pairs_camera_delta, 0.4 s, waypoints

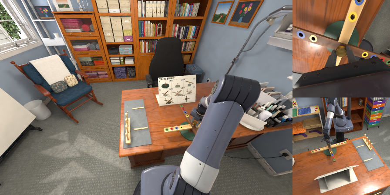R 380 198 762, 0 74 67, 71 47 -52, 32. Base. Camera 1544, 0 -74 -67

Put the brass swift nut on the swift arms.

position x=+0 y=+4 z=+4 rotation rx=-0.1 ry=+0.0 rz=+0.0 grip=-32 | base forward=+0 left=+0 turn_left=+0.0
